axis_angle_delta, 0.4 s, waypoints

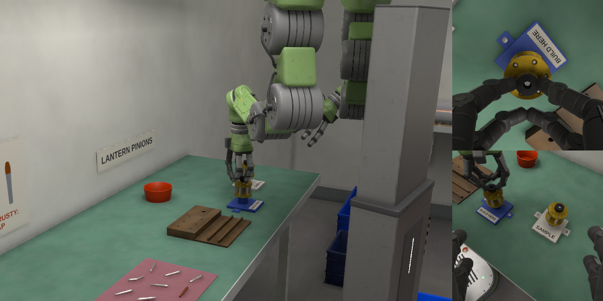R 321 -318 1017, 51 53 -68, 76 -64 8, 126, tips 18 -74 147, 18 74 147, -18 74 147, -18 -74 147. L 401 -75 900, 0 1 -100, -87 49 0, 19, tips 18 17 147, 18 -18 147, -18 -7 143, -18 5 143. Base. Camera -466 1146 1407, 58 -77 -27, -79 -61 2

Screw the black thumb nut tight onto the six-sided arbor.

right position: 0.0 0.0 0.0; rotation: -0.36 -0.88 0.31 0.1
left position: 0.8 -1.4 0.0; rotation: 0.00 0.01 -1.00 55.1; gripper: 0.5; thumb: 0.0 -1.3 -0.5; index: 0.0 1.9 -0.7; middle: 0.0 0.6 -0.2; ring: 0.0 -0.5 -0.2
base: 0.0 0.0 0.0
